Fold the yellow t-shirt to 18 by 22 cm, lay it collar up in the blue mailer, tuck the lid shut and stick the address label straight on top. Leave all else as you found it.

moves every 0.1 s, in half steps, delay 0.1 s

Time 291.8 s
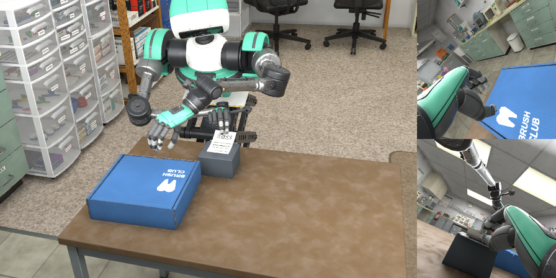C529 R503702631502536407489407464000t515542623i524552625m507553625r490542556l478542551e420704685 L456676566472595485583532546040t515481624i521426625m504426625r488425621l473423609e547659641

R500486500e498506504
R500488500502500499500e498506504
R500488500503500497500e500504503
R500486500
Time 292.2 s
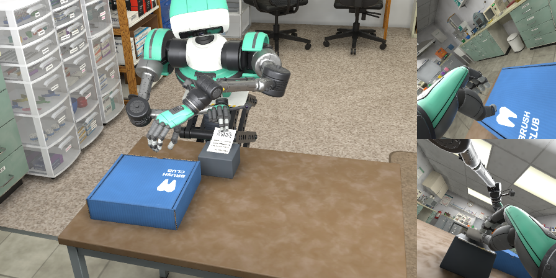C529 R503699631502538408489408462000t515542623i524552625m507553625r490543556l478542551e419705686 L456676566472595485583532546040t515481624i521426625m504426625r488425621l473423609e547659640

R500486500503500500500
R500488500503500500500
R499486498504500499500
R499486498
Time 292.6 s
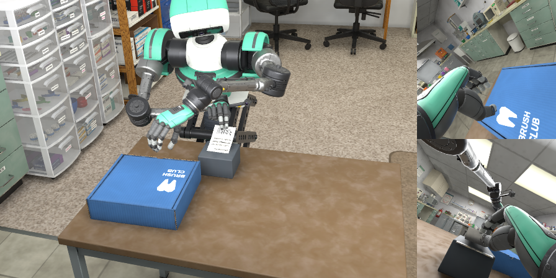C529 R503697631502540408488409460000t515542623i524552625m507553625r490543556l478542551e420705686 L456676566472595485583532546040t515481624i521426625m504426625r488425621l473423609e547659641

R499486498502500499500
R500492500502500499500
hold
hold
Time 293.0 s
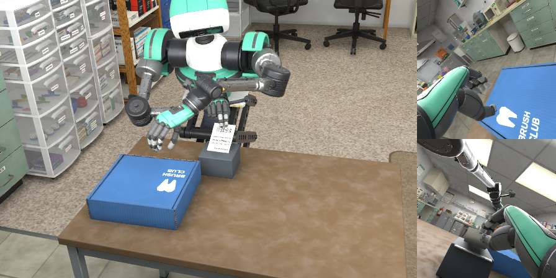C529 R503694631502542409487410458000t515542623i524552625m507553625r490543556l478542551e420705685 L456676566472595485583532546040t515481624i521426625m504426625r488425621l473423609e547659641

R489476496
R475452492500498500500
R462452490e461476497
R451466489e450478503
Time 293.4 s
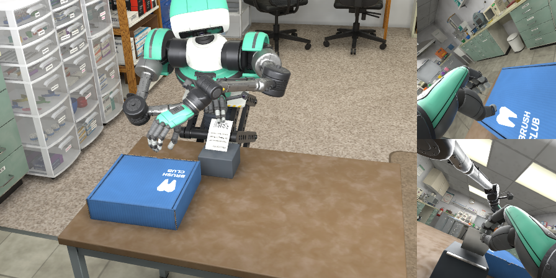C529 R500688630503542409488410458000t515542623i524552625m507553625r490543556l478542551e417703685 L456676566472595485583532546040t515481624i521426625m504426625r488425621l473423609e547659641

R437478485e435482514
R423486484498498501500e423482527
R412488481e411478537
R404490480500498500500e407474548
